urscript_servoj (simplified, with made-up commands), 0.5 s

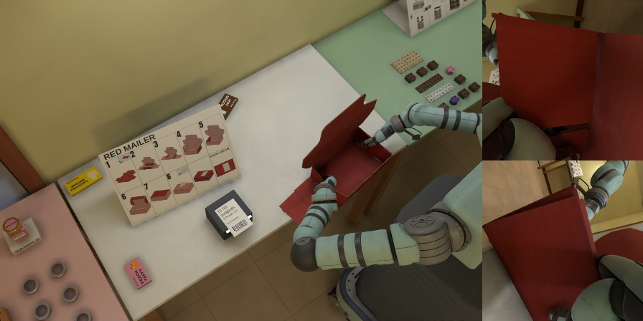R joints 17 35 -32 98 86 -47 -65, 443 -107 812, 46 22 -86, 1 97 26, 4, tips 10 37 103, 16 52 103, 4 55 104. L joints 50 57 -87 104 1 -18 19, 448 139 802, 65 -2 -76, 3 100 -1, 0, tips 14 -33 103, 17 -43 104, 5 -44 104. Torso joints 297. Base. Camera 6 855 2404, 38 -31 -87, -66 -76 -1
right: servoj([0.2990, 0.6162, -0.5653, 1.7098, 1.5043, -0.8263, -1.1363])
right: rq_move(243)
right: set_thumb([0.010, 0.037, 0.103])
right: set_index([0.016, 0.052, 0.103])
right: set_middle([0.004, 0.055, 0.104])
left: servoj([0.8710, 0.9954, -1.5100, 1.8232, 0.0245, -0.3060, 0.3382])
left: rq_move(255)
left: set_thumb([0.014, -0.033, 0.103])
left: set_index([0.017, -0.043, 0.104])
left: set_middle([0.005, -0.044, 0.104])
set_torso([0.297])
set_base([0.000, 0.000, 0.0000])

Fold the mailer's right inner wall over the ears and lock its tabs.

right: servoj([0.3498, 0.6227, -0.6043, 1.7125, 1.4302, -0.8780, -1.0535])
right: rq_move(255)
right: set_thumb([0.012, 0.055, 0.094])
right: set_index([0.017, 0.041, 0.099])
right: set_middle([0.004, 0.050, 0.101])
left: servoj([0.8609, 0.9912, -1.5011, 1.8125, 0.0143, -0.3004, 0.3369])
left: rq_move(253)
left: set_thumb([0.020, -0.060, 0.089])
left: set_index([0.016, -0.025, 0.094])
left: set_middle([0.004, -0.033, 0.097])
set_base([0.000, 0.000, -0.0004])
